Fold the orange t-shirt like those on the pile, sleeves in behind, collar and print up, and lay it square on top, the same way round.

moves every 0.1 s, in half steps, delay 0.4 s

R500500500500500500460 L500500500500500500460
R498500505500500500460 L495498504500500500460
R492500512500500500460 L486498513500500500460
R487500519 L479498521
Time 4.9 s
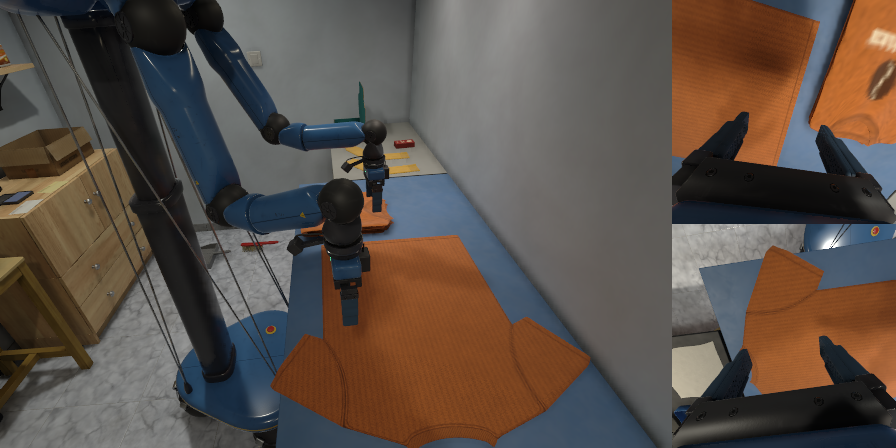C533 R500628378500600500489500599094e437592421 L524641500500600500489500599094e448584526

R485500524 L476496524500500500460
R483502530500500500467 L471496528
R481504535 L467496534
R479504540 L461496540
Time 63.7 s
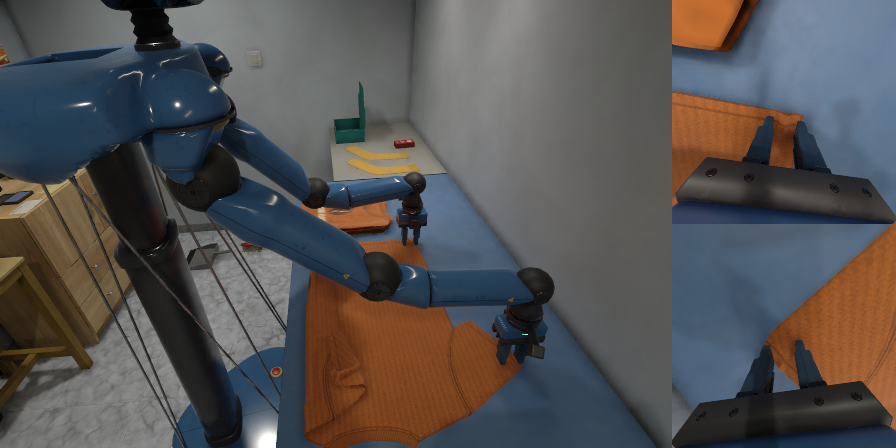C533 R594686384500600500400500495027e515616383 L556686505500600500600500504029e478626494

R491506500501500502490 L491508500500500500490
R491506500498500501490 L491508500500500500490
R491508500 L491508500498500501490
R491508500501500502490 L491508500498500501490
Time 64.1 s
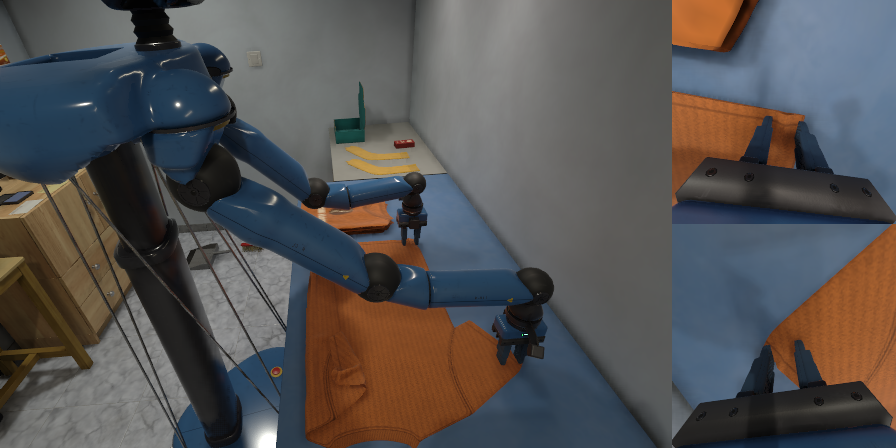C533 R594686384501600500400501495031e515616383 L557686505500600500600500504033e478626494

R491508500501500502500 L491510500500500500490
R493508499500500500494 L491510500
R491508500500500500495 L491510500
R492508501 L491510500
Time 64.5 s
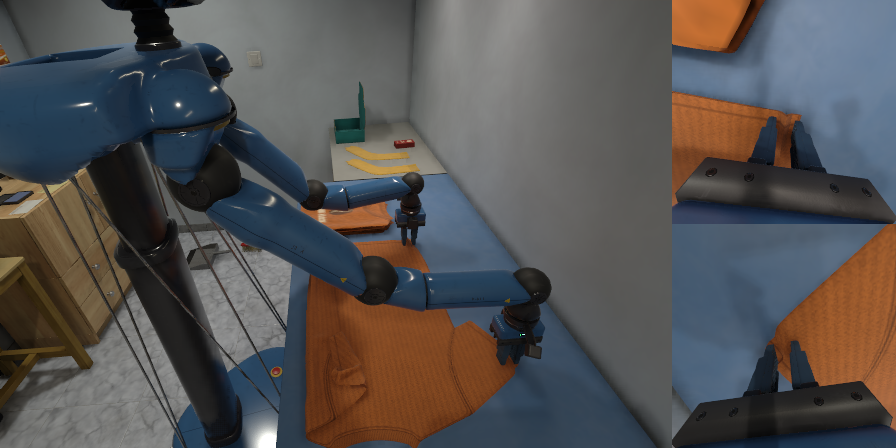C533 R593686384501600500400501495013e513618383 L555686505500600500600500504023e476628494

R491508500 L491510500501500502491
R494510501499500503500 L494510501500500500494
R496510500 L494510501498500501494
L496510500499500503495
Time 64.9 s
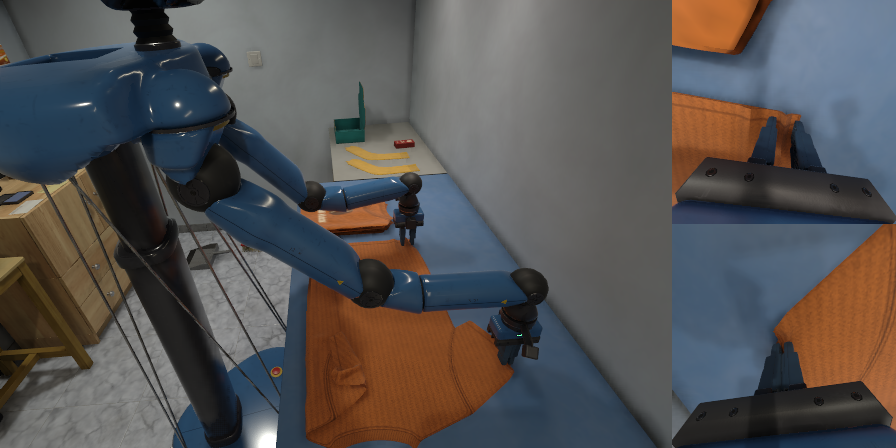C533 R591686384501600500400501495005e511620383 L553686505500600500600500504014e474629494

hold
R498508501
hold
hold
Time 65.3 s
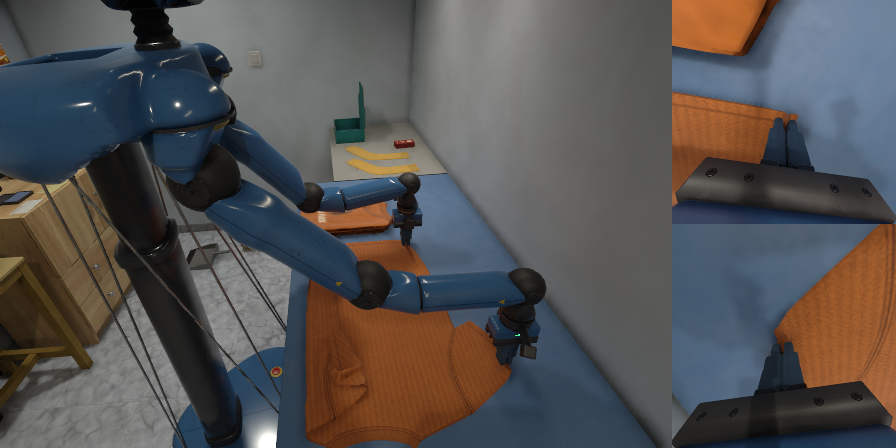C533 R590686384501600500400501495005e511621383 L553686505500600500600500504005e474629494

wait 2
R493500499502500499500 L496506500499500498500
R487490499501500497500 L493502499500498496500
R482482499499500494500 L491498500499498494500
R480472500500500491500 L489492500500500491500
R476466500502500490500 L487488499500500491500
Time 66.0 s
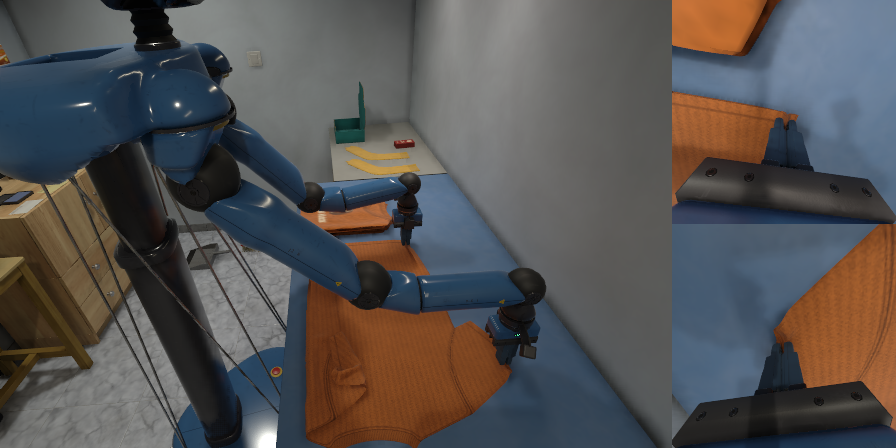C533 R590686384501600500400501495004e510622383 L553686505500600500600500504005e473630494

R471462498502500490500 L487484499500500489500
R466458498501500487500 L484482498501500487500
R464456499500500485500 L481482497502500484500
R460454498502500484500 L478482499501500482500
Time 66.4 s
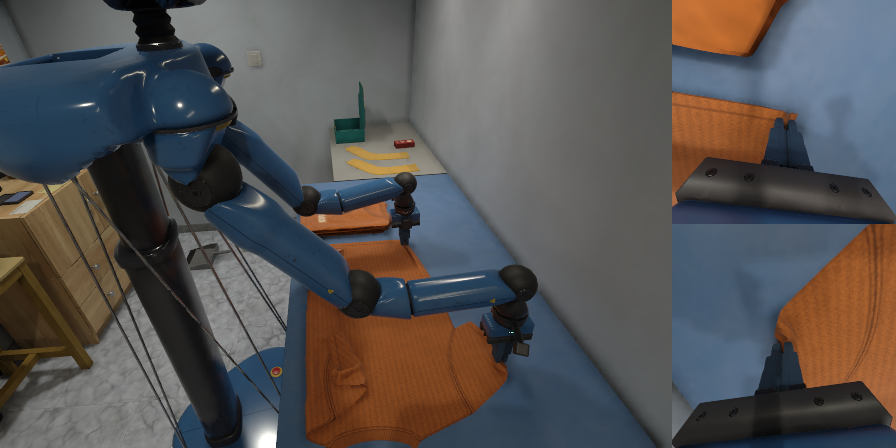C533 R586681383506600500400506495004e502629382 L551685505506600500600494505005e468633493

R457454497501500482500 L474482501500500480500
R457460497501500482500 L473484499501500482500
R458464499502500484500 L473488499501500482500
R462470498502500484500 L478492499502500484500
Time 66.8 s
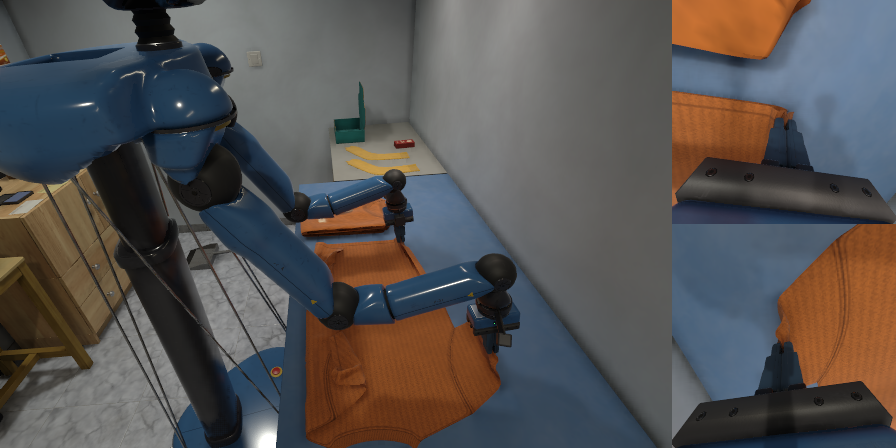C533 R580673383515599501401515495004e493635382 L548681504515599501599485505005e461637493

R468476497501500487500 L479494498502500484500
R473482499500500489500 L482496499501500487500
R476486500500500491500 L485498500500500489500
R480488500501500493500 L488498499500500491500
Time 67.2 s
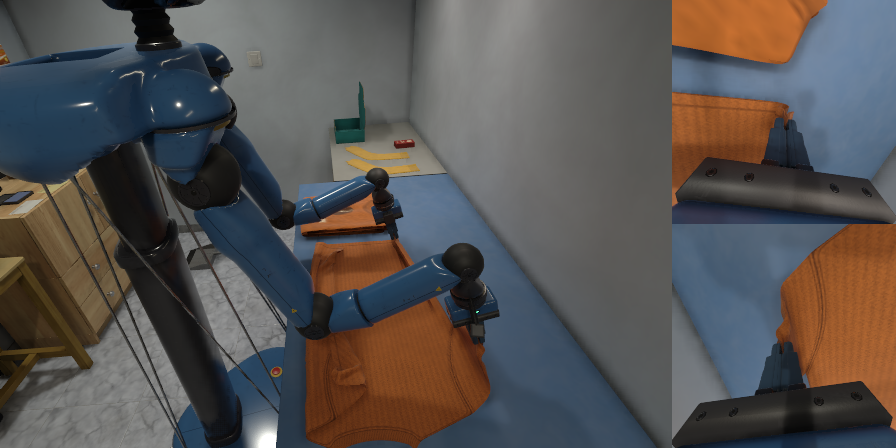C533 R570663383530595502405530495004e479642382 L541678504530595501595470505005e447644491

R484490498501500493500 L491498500501500493500
R491494500 L494500501
R496498500
L500500500
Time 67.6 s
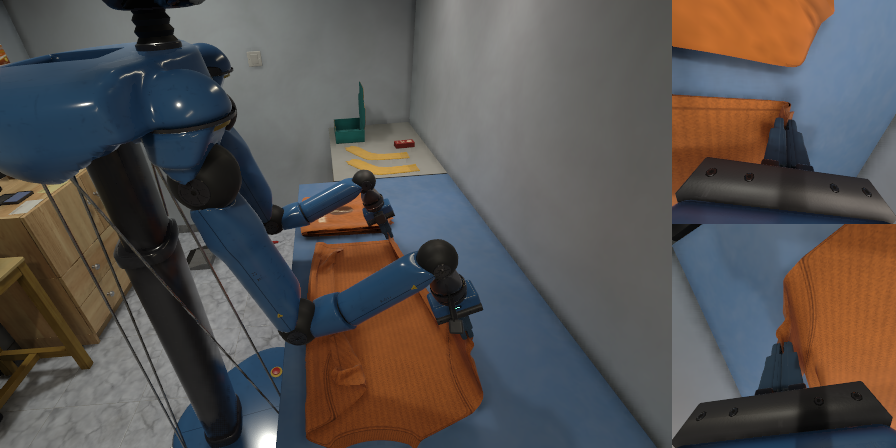C533 R564659382538592502408538495004e471645382 L538677504539592501592461505005e439646490

hold
hold
R500500500
hold
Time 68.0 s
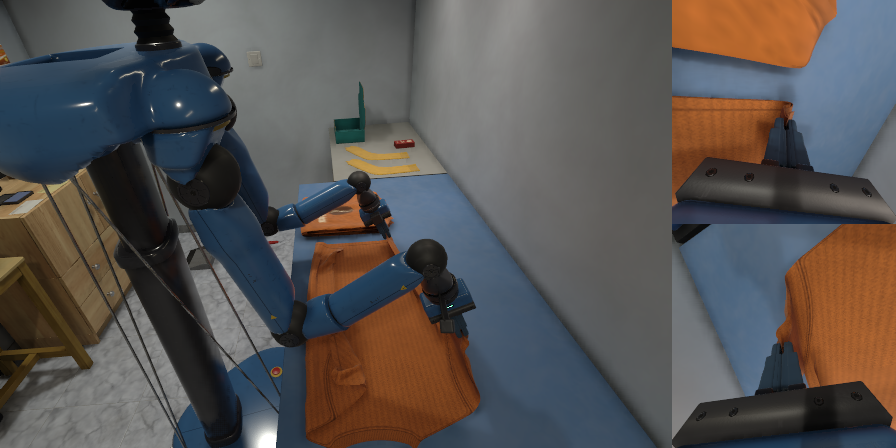C533 R562658382540591502409540496004e470645382 L536677504541591502591459504005e437646490

L502500499
L504500500 B499500500
L507500501 B497501500
L507498501 B495501500
L509498500 B494501500
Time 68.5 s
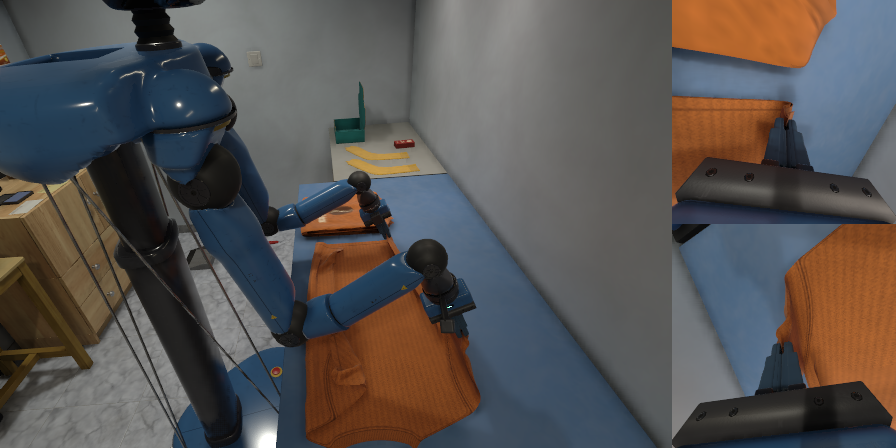C533 R562658382540592502409540496004e470645382 L537677504540591502591459504005e438646490

L512498501 B493501500
L516498502 B492502500
L521500502 B491502500
L522500501 B489502500
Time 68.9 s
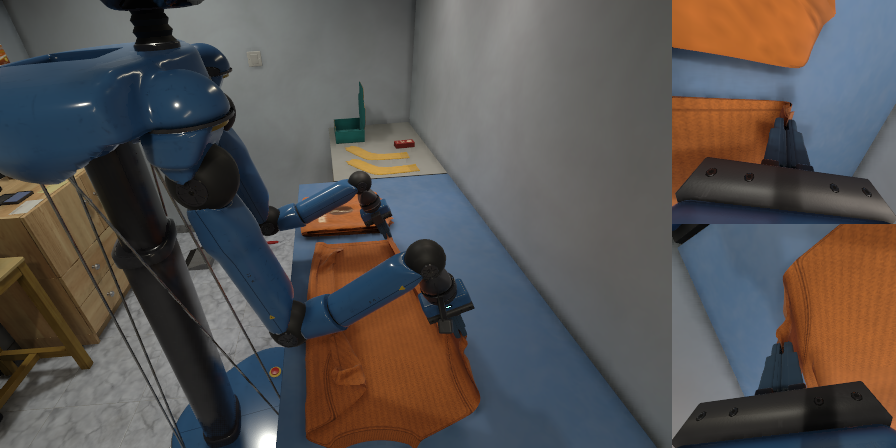C533 R560658382540592502409540496004e468645382 L537677504540591502591460504005e438646490

L522498501 B488502500
L522498501 B487503500
L527498501 B487503500
L529500502 B486503500
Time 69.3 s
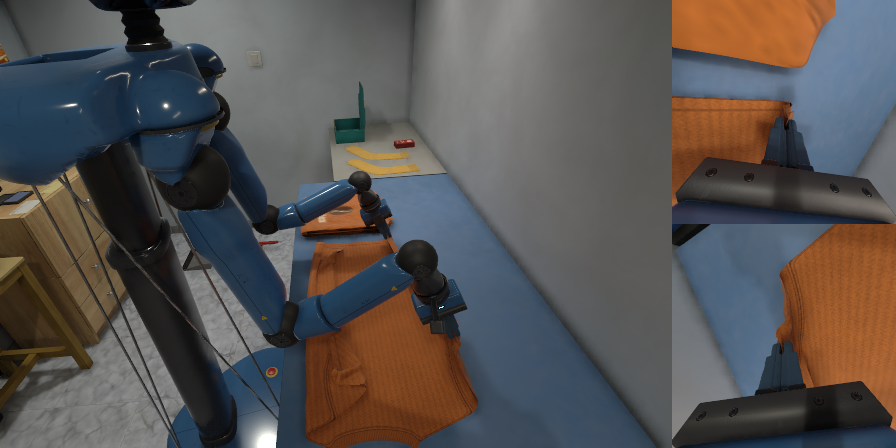C533 R556658382540592502409540496004e464645381 L537677504540591502591460504005e437645490

L529500502 B485503500
L531498501 B484503500
L531498501 B484503500
L532498503 B484503500
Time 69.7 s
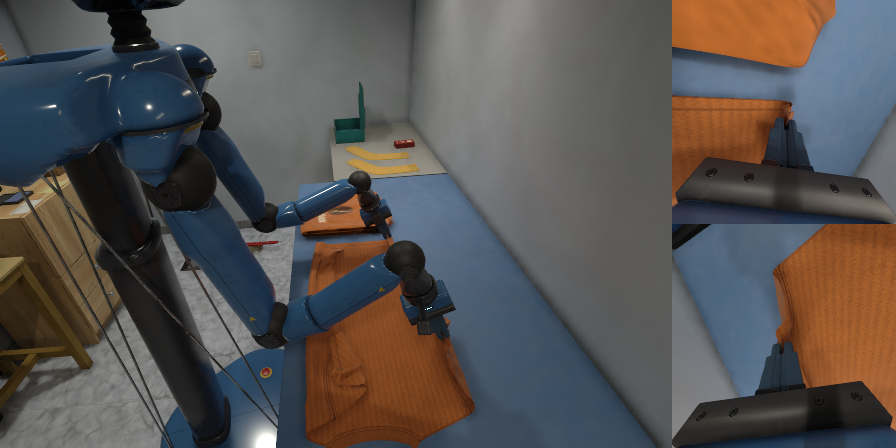C533 R551658382540591502409540496004e459645381 L537677504540591502591460504005e437644491

L532498503 B484503500
L532500503 B484503500
L531500501 B484504500
L531498501 B484504500
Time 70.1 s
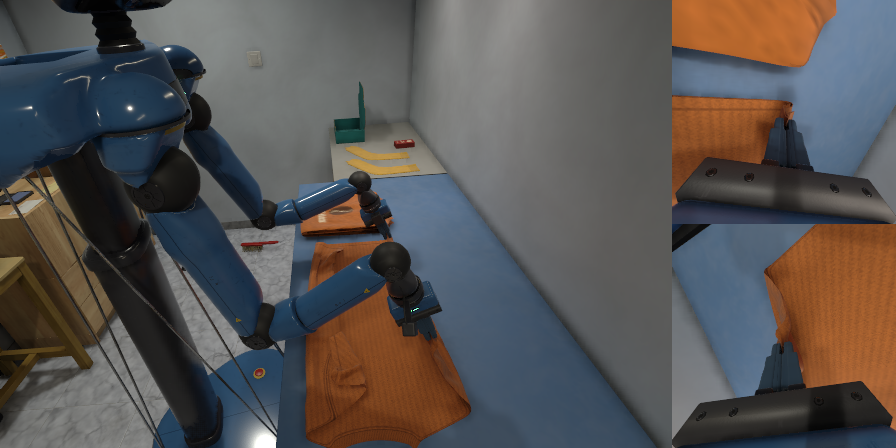C533 R544658381540591502409540496004e452645381 L537677504540592502591460504005e436641491

L529498502 B484503500
L529498502 B485503500
L529500500 B486503500
L527500501 B487502500
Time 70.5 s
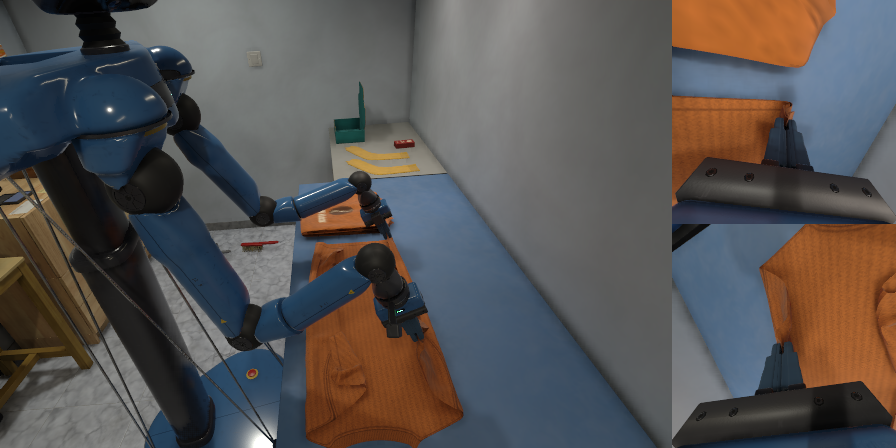C533 R537658381540592502409540496004e445645380 L537677504540592502591460504005e436638491

L525498502 B488502500
L522498501 B489503500
L521498502 B490502500
L516500502 B490502500
